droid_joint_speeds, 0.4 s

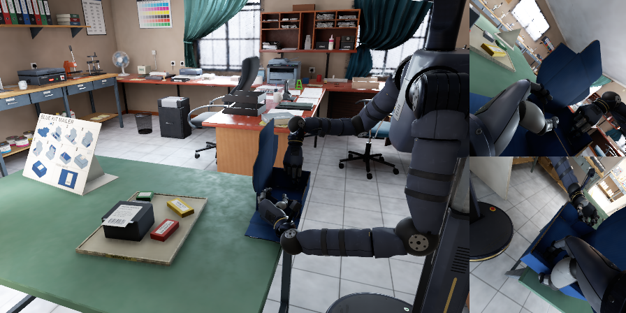R joints 27 32 -41 100 66 -83 -56, 434 -127 863, 1 -13 -99, -12 98 -13, 33, tips 15 23 125, 23 72 126, 6 71 126, -10 40 66, -22 39 59. L joints -3 13 -3 80 120 -56 -28, 466 100 898, -2 -100 1, -99 2 -16, 37, tips 17 -21 124, 24 -74 125, 6 -72 125, -10 -40 66, -21 -39 59. Torso joints 780. Base. Camera 259 1043 1425, 33 -87 -37, -94 -35 -1

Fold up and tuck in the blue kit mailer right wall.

[0.13, -0.11, -0.26, -0.06, -0.37, -0.15, 0.14, 0.86, 0.004, 0.038, -0.011, -0.002, -0.022, -0.004, 0.000, -0.021, -0.009, 0.000, -0.002, -0.004, 0.001, 0.001, -0.003, 0.00, 0.00, 0.00, -0.01, 0.00, 0.00, 0.00, 0.52, -0.005, 0.001, 0.001, 0.000, 0.000, 0.000, -0.003, -0.001, 0.000, 0.000, 0.000, 0.000, 0.000, 0.000, 0.000, 0.000, 0.000, 0.000, 0.000]
